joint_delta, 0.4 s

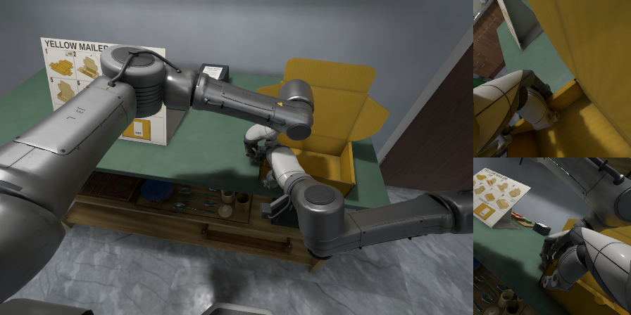R joints 54 46 -93 136 -20 -80 107, 507 -16 81, 42 31 -85, 85 18 49, 48, tips 13 18 134, 25 82 135, 6 83 135, -11 84 131. L joints 85 21 -89 92 82 -98 167, 606 -17 23, -7 -21 -97, -17 -96 22, 6, tips 16 -34 133, 24 -56 134, 6 -57 134, -11 -55 131. Torso joints 626. Base. Camera 132 8 561, 64 8 -76, 12 -99 0

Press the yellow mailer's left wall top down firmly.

R495499490482488515512501t500500500i500500500m500500500r500500500 L499498499497499502497494t495495499i500503499m501499500r500502499 B500500500
